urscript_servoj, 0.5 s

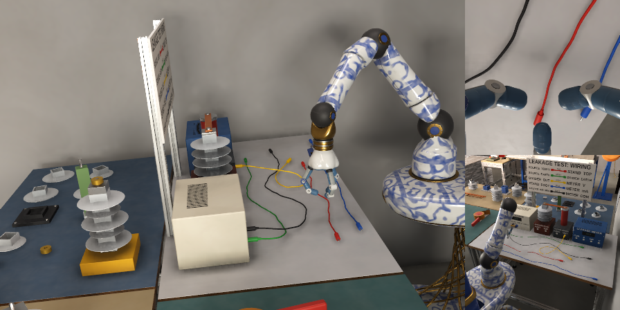R joints 14 31 55 111 -29 49 -120, 433 225 94, 2 9 -100, -99 10 -2, 33, tips 0 -24 133, 22 12 133, -22 12 133. Torso joints 469. Base. Camera 457 1716 787, 15 -93 -34, -99 -13 -9
servoj([0.2487, 0.5346, 0.9529, 1.9367, -0.4982, 0.8619, -2.0997])
rq_move(195)
set_thumb([0.000, -0.024, 0.133])
set_index([0.022, 0.012, 0.133])
set_middle([-0.022, 0.012, 0.133])
set_torso([0.469])
set_base([0.000, 0.000, 0.0000])

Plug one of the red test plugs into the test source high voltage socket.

servoj([-0.1126, 0.6494, 0.9041, 1.8619, -0.6202, 0.9427, -1.9589])
rq_move(196)
set_index([0.021, 0.012, 0.132])
set_base([0.000, 0.000, 0.0001])
